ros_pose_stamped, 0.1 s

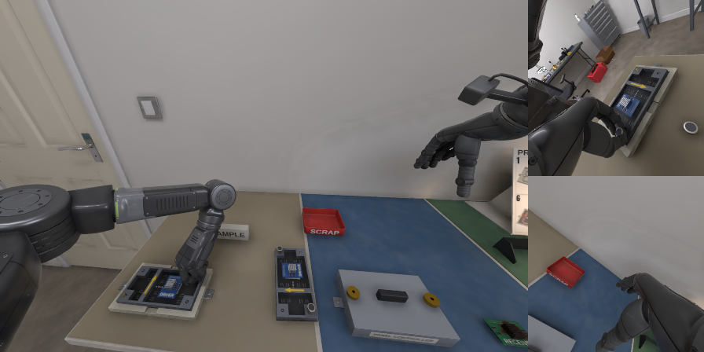R 535 -327 310, 0 0 -100, 100 0 0, 96, tips 15 -12 123, 21 106 124, 4 106 125, -13 107 122, -28 104 102. L 448 221 44, 0 -1 -100, 89 -45 1, 7, tips 19 -34 124, 25 -58 126, 6 -55 125, -10 -43 56, -22 -42 51. Base. Camera 168 7 498, 87 9 -48, 10 -100 -2
right_pose: {position: {x: 0.5346, y: -0.3273, z: 0.3096}, orientation: {x: -0.707, y: -0.707, z: 0.000, w: 0.001}}
right_gripper: {position: 0.0960}
right_thumb: {thumb_x: 0.0150, thumb_y: -0.0120, thumb_z: 0.1231}
right_index: {index_x: 0.0211, index_y: 0.1056, index_z: 0.1242}
right_middle: {middle_x: 0.0039, middle_y: 0.1063, middle_z: 0.1253}
right_ring: {ring_x: -0.0125, ring_y: 0.1067, ring_z: 0.1216}
right_little: {little_x: -0.0281, little_y: 0.1044, little_z: 0.1022}
left_pose: {position: {x: 0.4481, y: 0.2209, z: 0.0437}, orientation: {x: 0.853, y: 0.522, z: -0.001, w: 0.004}}
left_gripper: {position: 0.0072}
left_thumb: {thumb_x: 0.0194, thumb_y: -0.0340, thumb_z: 0.1245}
left_index: {index_x: 0.0248, index_y: -0.0579, index_z: 0.1257}
left_middle: {middle_x: 0.0058, middle_y: -0.0545, middle_z: 0.1246}
left_ring: {ring_x: -0.0101, ring_y: -0.0431, ring_z: 0.0560}
left_little: {little_x: -0.0218, little_y: -0.0417, little_z: 0.0510}
base: {forward: 0.0000, left: 0.0000, turn_left: 0.000}

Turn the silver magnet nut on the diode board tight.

right_pose: {position: {x: 0.5344, y: -0.3273, z: 0.3097}, orientation: {x: -0.707, y: -0.707, z: 0.000, w: 0.001}}
left_pose: {position: {x: 0.4479, y: 0.2229, z: 0.0438}, orientation: {x: 0.853, y: 0.522, z: 0.002, w: 0.003}}
left_gripper: {position: 0.0000}
left_thumb: {thumb_x: 0.0134, thumb_y: -0.0600, thumb_z: 0.1134}
left_index: {index_x: 0.0207, index_y: -0.0430, index_z: 0.1197}
left_middle: {middle_x: 0.0057, middle_y: -0.0460, middle_z: 0.1202}
left_ring: {ring_x: -0.0102, ring_y: -0.0433, ring_z: 0.0558}
left_little: {little_x: -0.0211, little_y: -0.0408, little_z: 0.0517}
base: {forward: 0.0001, left: 0.0002, turn_left: 0.000}
